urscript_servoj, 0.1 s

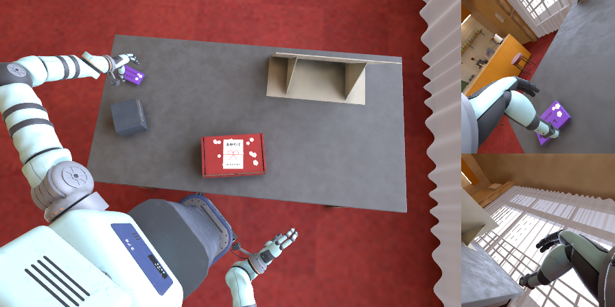R joints 2 50 -55 121 81 79 -90, 389 -219 952, 87 1 -50, 50 -11 86, 61, tips 12 2 104, 18 77 105, 4 76 105. L joints 32 97 -85 82 17 0 99, 338 647 875, 0 -1 -100, -94 -34 0, 77, tips 12 6 104, 18 -84 105, 3 -84 105. Torso joints 332. Base. Camera 307 -58 1886, 12 17 -98, 77 -64 -2
servoj([0.0393, 0.8727, -0.9582, 2.1157, 1.4136, 1.3707, -1.5741]) # right
rq_move(61) # right
set_thumb([0.012, 0.002, 0.104]) # right
set_index([0.018, 0.077, 0.105]) # right
set_middle([0.004, 0.076, 0.105]) # right
servoj([0.5615, 1.6949, -1.4884, 1.4241, 0.3024, 0.0066, 1.7210]) # left
rq_move(11) # left
set_thumb([0.012, 0.006, 0.104]) # left
set_index([0.018, -0.084, 0.105]) # left
set_middle([0.003, -0.084, 0.105]) # left
set_torso([0.332])
set_base([0.000, 0.000, 0.0000])

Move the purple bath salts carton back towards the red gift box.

rq_move(60) # right
set_thumb([0.012, 0.003, 0.105]) # right
set_index([0.017, 0.076, 0.105]) # right
set_middle([0.004, 0.077, 0.105]) # right
servoj([0.5116, 1.6142, -1.4597, 1.2720, 0.2948, 0.0619, 1.7146]) # left
rq_move(12) # left
set_thumb([0.013, 0.006, 0.104]) # left
set_index([0.018, -0.083, 0.105]) # left
set_base([0.000, 0.000, 0.0005])
